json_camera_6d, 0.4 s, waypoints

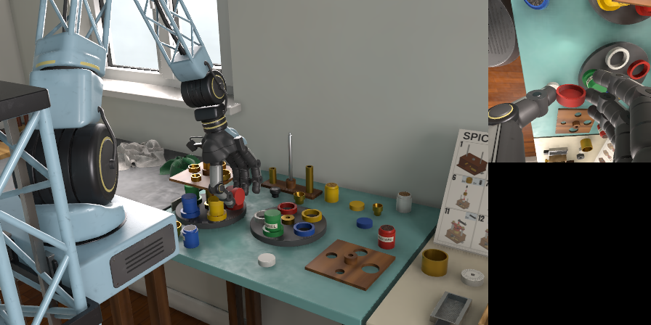R -19 77 1344, 27 90 35, 53 -44 72, 39, tips 0 -31 175, 30 41 178, 0 32 179, -30 41 178. Camera 713, -5 -93 -36
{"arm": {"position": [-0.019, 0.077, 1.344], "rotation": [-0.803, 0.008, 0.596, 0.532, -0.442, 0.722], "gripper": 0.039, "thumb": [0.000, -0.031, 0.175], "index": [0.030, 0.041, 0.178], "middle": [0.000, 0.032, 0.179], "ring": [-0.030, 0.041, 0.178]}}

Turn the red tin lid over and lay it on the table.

{"arm": {"position": [-0.027, 0.081, 1.342], "rotation": [-0.758, 0.153, 0.634, 0.514, -0.459, 0.725], "gripper": 0.025, "thumb": [0.000, -0.026, 0.174], "index": [0.030, 0.041, 0.178], "middle": [0.000, 0.025, 0.178], "ring": [-0.030, 0.042, 0.178]}}
